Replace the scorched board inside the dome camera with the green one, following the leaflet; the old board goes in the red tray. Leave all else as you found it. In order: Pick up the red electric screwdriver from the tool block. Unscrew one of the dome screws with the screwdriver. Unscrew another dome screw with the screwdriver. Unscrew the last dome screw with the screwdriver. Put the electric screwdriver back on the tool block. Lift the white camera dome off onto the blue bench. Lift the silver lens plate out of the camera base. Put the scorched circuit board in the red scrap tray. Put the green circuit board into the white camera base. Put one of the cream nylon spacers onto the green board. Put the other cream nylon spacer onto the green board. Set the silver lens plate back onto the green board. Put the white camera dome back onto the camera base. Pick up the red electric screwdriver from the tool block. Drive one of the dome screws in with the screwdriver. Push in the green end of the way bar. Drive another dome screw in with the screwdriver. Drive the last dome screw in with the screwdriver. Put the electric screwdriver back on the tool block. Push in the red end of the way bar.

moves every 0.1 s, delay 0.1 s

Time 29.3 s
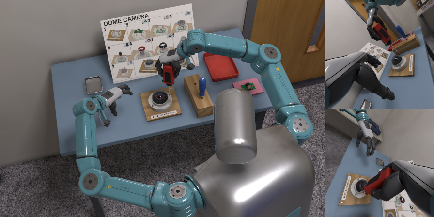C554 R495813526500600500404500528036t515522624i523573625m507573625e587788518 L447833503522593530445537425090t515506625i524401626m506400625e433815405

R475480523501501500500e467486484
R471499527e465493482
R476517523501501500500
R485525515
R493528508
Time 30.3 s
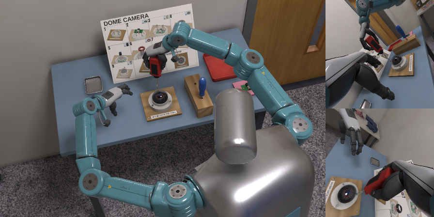C554 R482818539500600501404500529036t515522624i523573625m507573625e571789512 L447833503522593530445537425090t515506625i524401626m506400625e433815405

hold
hold
hold
R500502500
R500505500
R500507500
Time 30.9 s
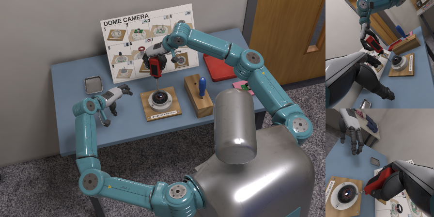C554 R482819539500600501404500529036t515522624i523573625m507573625e571790512 L447833503522593530446537425090t515506625i524401626m506400625e433815405

R500507500
R500506500
R500506500
R501506499
R501507500
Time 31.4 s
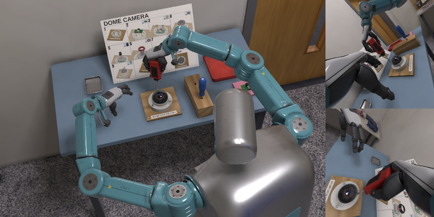C554 R482822539500600501404500529036t515522624i523573625m507573625e572792513 L447833503522593530445537425090t515506625i524401626m506400625e433815405

R500508501
R500509501
R500509500
hold
hold
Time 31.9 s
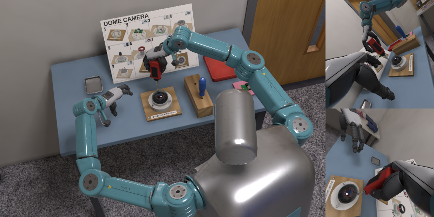C554 R482822539499600501404499529036t515522624i523573625m507573625e572792513 L447833503522593530445537425090t515506625i524401626m506400625e433815405

hold
hold
hold
hold
hold
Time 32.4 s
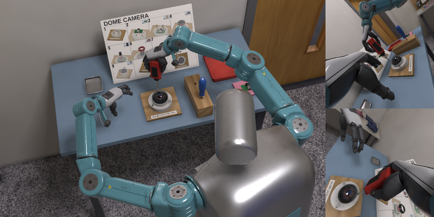C554 R482822539499600501404499530036t515522624i523573625m507573625e572792513 L447833503522593530445537425090t515506625i524401626m506400625e433815405

hold
hold
hold
hold
hold
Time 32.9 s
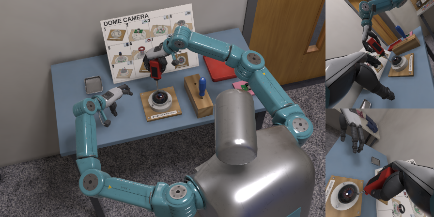C554 R482822539499600501404499530036t515522624i523573625m507573625e572792513 L447833503522593530445537425090t515506625i524401626m506400625e433815405

hold
hold
hold
hold
hold
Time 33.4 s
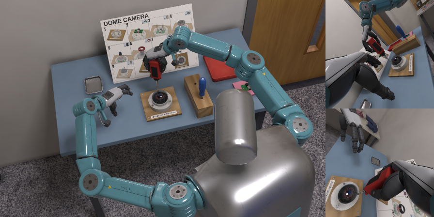C554 R482822539499600501404499529036t515522624i523573625m507573625e572792513 L447833503522593530445537425090t515506625i524401626m506400625e433815405

hold
hold
hold
hold
R500511501
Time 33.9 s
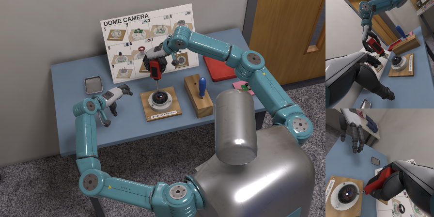C554 R482822539499600501404499529036t515522624i523573625m507573625e572792513 L447833503522593530445537425090t515506625i524401626m506400625e433815405

hold
hold
hold
hold
hold
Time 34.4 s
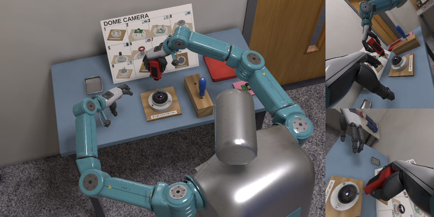C554 R482822539499600501404499529036t515522624i523573625m507573625e572792513 L447833503522593530445537425090t515506625i524401626m506400625e433815405

R500507501
R500503501
R500499501
R500495500
R500491500
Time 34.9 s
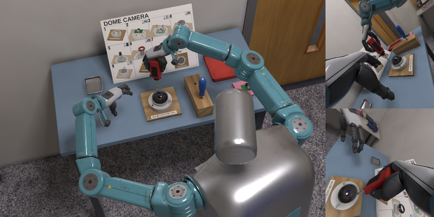C554 R482821539500600501404500530036t515522624i523573625m507573625e572792513 L447833503522593530446537425090t515506625i524401626m506400625e433815405

R500486499
R500480498
R499474495
R496467487e494478490
R494466477
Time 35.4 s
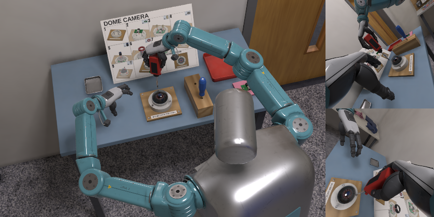C554 R482813538500600501404500529036t515522624i523573625m507573625e570787511 L447833503522593530445537425090t515506625i524401626m506400625e433815405

R491480467
R490499461
R492517468
R495526480
R497527491
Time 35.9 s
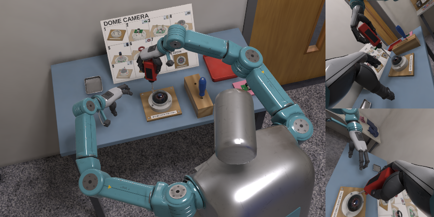C554 R477809522500600501404500529036t515522624i523573625m507573625e569784509 L447833503522593530446537425090t515506625i524401626m506400625e433815405

R499522496
R500514499
R500508499
R500504500499500500500
hold
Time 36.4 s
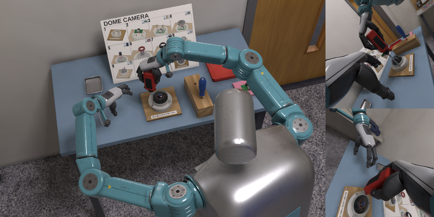C554 R476818520500600501404500530036t515522624i523573625m507573625e570788511 L447833503522593530445537425090t515506625i524401626m506400625e433815405

hold
hold
hold
R500502500
R500505500
R500507500
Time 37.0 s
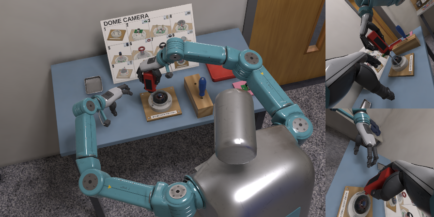C554 R476819520500600500404500529036t515522624i523573625m507573625e570789511 L447833503522593530446537425090t515506625i524401626m506400625e433815405

R500506500
R500506499
R500506499
R500506500
R501507500e502500501
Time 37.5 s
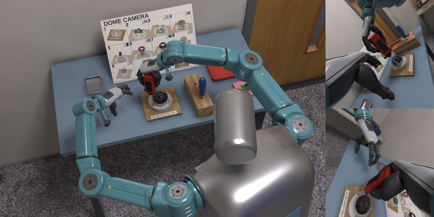C554 R476822520500600500404500529036t515522624i523573625m507573625e570791512 L447833503522593530445537425090t515506625i524401626m506400625e433815405

R501508500
R500509500
hold
R500509501
hold
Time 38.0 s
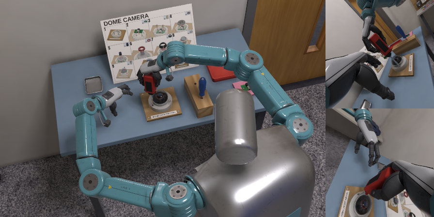C554 R476822520499600500404499529036t515522624i523573625m507573625e570790512 L447833503522593530445537425090t515506625i524401626m506400625e433815405

hold
hold
hold
hold
hold
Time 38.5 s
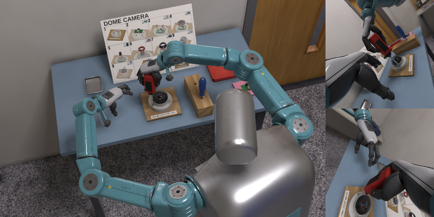C554 R476822520499600500404499529036t515522624i523573625m507573625e570790512 L447833503522593530445537425090t515506625i524401626m506400625e433815405

hold
hold
hold
hold
hold
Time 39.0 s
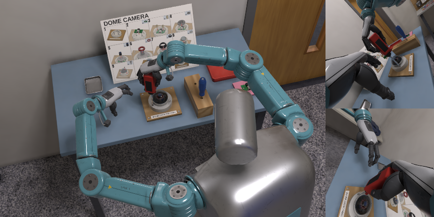C554 R476822520499600500404499530036t515522624i523573625m507573625e570790512 L447833503522593530445537425090t515506625i524401626m506400625e433815405

hold
hold
hold
hold
hold
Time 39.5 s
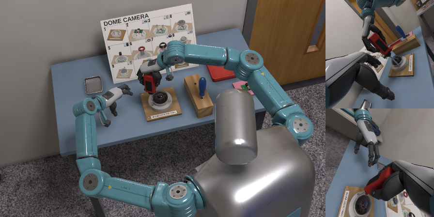C554 R476822520499600500404499530036t515522624i523573625m507573625e570790512 L447833503522593530445537425090t515506625i524401626m506400625e433815405

hold
hold
hold
hold
hold
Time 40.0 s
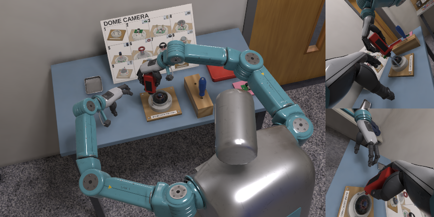C554 R476822520499600500404499529036t515522624i523573625m507573625e570790512 L447833503522593530445537425090t515506625i524401626m506400625e433815405

hold
hold
hold
hold
hold
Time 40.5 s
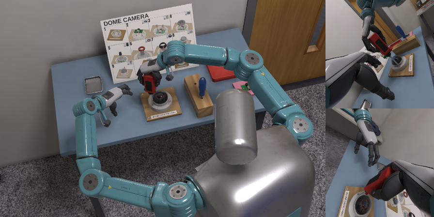C554 R476822520499600500404499529036t515522624i523573625m507573625e570790512 L447833503522593530445537425090t515506625i524401626m506400625e433815405

R500507501
R500503501
R500499500
R500495500
R500491500
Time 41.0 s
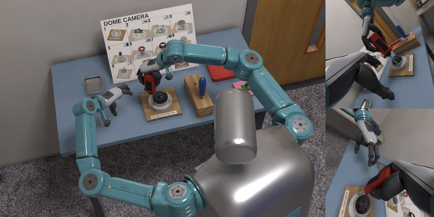C554 R476821520500600500404500530036t515522624i523573625m507573625e570790511 L447833503522593530446537425090t515506625i524401626m506400625e433815405

R501486499500499500500
R508482495500497500500
R517478491500494500500
R531476489500491500500
R542478489500488500500
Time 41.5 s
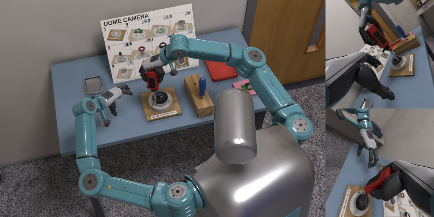C554 R481813518500600500403500523036t515522624i523573625m507573625e572786512 L447833503522593530446537425090t515506625i524401626m506400625e433815405

R550483496500486500500e545497516
R553487505499484499500
R552490517499484499500
R548493528499484499500
R542497537499484499500
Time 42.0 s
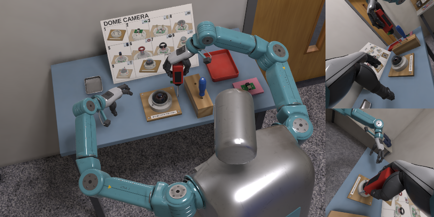C554 R507805520500600501400500497036t515522624i523573625m507573625e594787519 L447833503522593530446537425090t515506625i524401626m506400625e433815405

R535500542499485499500
R527502542500487500500
R520504538500490500500
R513507529500493499500
R507510519500496499500
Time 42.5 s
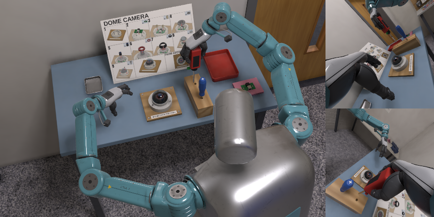C554 R523806540500600500403500474036t515522624i523573625m507573625e601791521 L447833503522593530446537425090t515506625i524401626m506400625e433815405

R503510509
R501508503500499500500
R500504500
hold
R500499500
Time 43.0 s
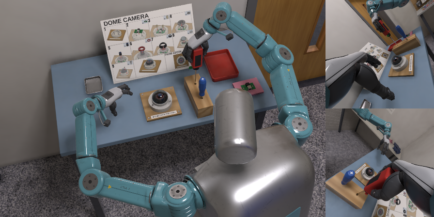C554 R524810543500600500404500471036t515522624i523573625m507573625e601793521 L447833503522593530446537425090t515506625i524401626m506400625e433815405

hold
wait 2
R501504499501501500500e507500500 L502497501
R502509499 L505494503499499501500
R502510500500501501500 L513492509497498502500
R500508501 L521493515496497502500
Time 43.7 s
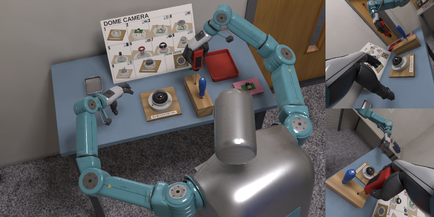C554 R525813543500600500404500472036t515522624i523573625m507573625e603794521 L448831504521593529446536424090t515506625i524401626m506400625e433815405

R500508501 L530498521494496503500
R500509500 L537502525492494505500
R500511500 L542506529490493506500e514483533
R500515500 L543510530489492506500
R500519500 L542515530489492506500
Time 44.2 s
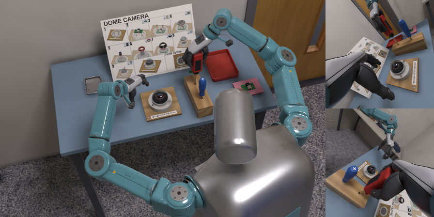C554 R524818543499600500404500473036t515522624i523573625m507573625e604797522 L466832516511598517451520415090t515506625i524401626m506400625e437809418

R500521500 L540520529490492506500
R500518500 L535525525491493505500
R501514499 L528530519493494504500
R500510499 L516532511496496503500
R500508499 L506531504e505510505
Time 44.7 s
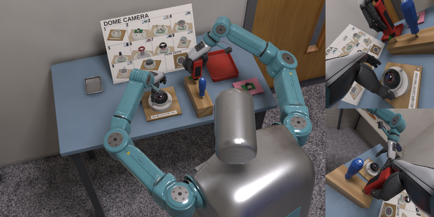C554 R525828543499600500404499473036t515522624i523573625m507573625e606802522 L484845528501600501462501408090t515506625i524401626m506400625e451806437

L501527500
R500500500 L500522500500500500500
L500515500
L500509500
hold
